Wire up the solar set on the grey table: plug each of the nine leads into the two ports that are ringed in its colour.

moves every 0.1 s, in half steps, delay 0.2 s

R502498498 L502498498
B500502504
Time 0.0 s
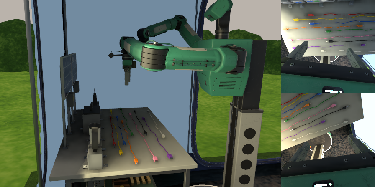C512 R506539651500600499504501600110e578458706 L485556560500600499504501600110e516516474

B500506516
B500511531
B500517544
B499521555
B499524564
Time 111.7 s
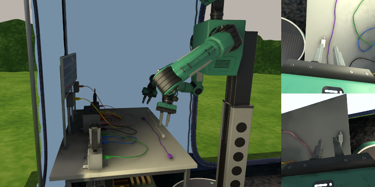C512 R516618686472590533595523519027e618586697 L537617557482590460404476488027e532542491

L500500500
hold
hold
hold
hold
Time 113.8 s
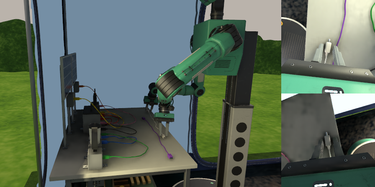C512 R522634687486592536599511512027e618587693 L536632557495592462401490487027e534546492

hold
hold
R500494500 L500494498
R500468498 L500472498
R500440492500498500500 L497450495500502500500
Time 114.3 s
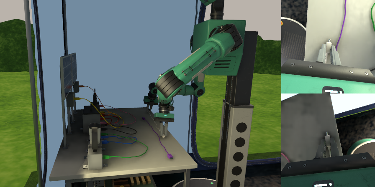C512 R522634687486592536599510511013e618587693 L536632557495592462401490487013e534546492

R491424472498490502500e476500508 L487440485500512500500
R481424450497480504500e465502503 L475440473498522500500
R469446427495472503500e459506492 L466454465498528500500
R463470409493468505500e454508483 L463468460498532498500
R460486403493466505500e457508479 L459482457498532498500
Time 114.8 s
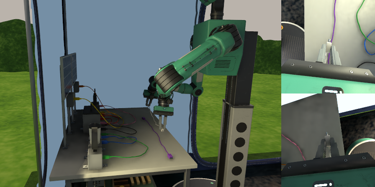C512 R518618679481593532597513522013e611588693 L532618552491592462401490499013e531535485

R460496403493464507500e457506478 L457488457498532498500
R460500403493464507500e460506476 L458492455498532500500
R462502403493464507500e456506473 L459494457498532500500
R462500403493464505500e454504473 L459496457498532498500
R460500403491464504500e453502470 L457496457498532498500
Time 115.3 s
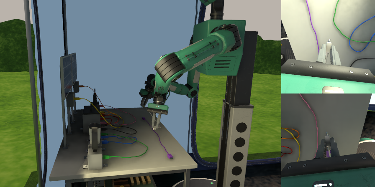C512 R508616655469593519585519549013e602589688 L521615542483592464404492527013e532526477

R460500401491464506500e453500470 L457496457500532500500
R462500403493464507500 L459498457500532500500
R462500403493464507500 L459496457498532500500
R462500403491464504500 L457496457498532498500
R464500403491464504500 L459496459498532498500
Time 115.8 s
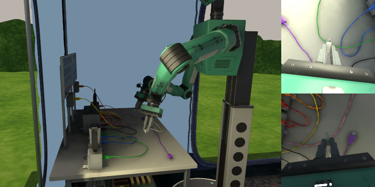C512 R496616627461592500563527573013e589590680 L509614530474592470417494555013e537516467

R464500403493464507500e445490467 L459496459498532500500
R464498403493464507500e443488467 L459496457498532500500
R464498403491464504500e442486462 L459496459498532500500
R463498405491464504500e443482458 L459496459498532498500e525490474
R463498405493466507500e443478456 L459496459498532498500e527496475
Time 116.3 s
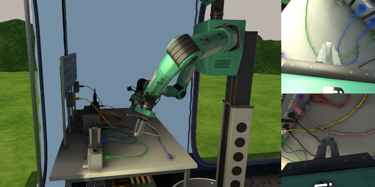C512 R485617599459589480533535588013e575588670 L497614518467592478437497578013e542509460

R464500403493466507500 L461498460498532500500
R465502406491464504500 L461502462498532500500e517494485
R463506407491466504500 L457508461498532500500e514508490
R460514411493470505500 L454514463498532500500e505504497
R462524421495480503500 L457524469498524500500
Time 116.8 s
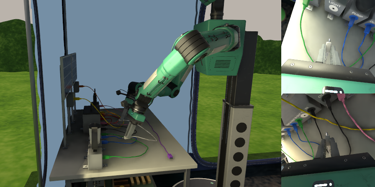C512 R475617571466585460500542591013e560582658 L485614506464592487464499593013e549506454

R467532439498490502500 L460532476500514500500
R477532463 L474532487
R485524481 L485522495
R495512495 L496510501
L502502502498500500500
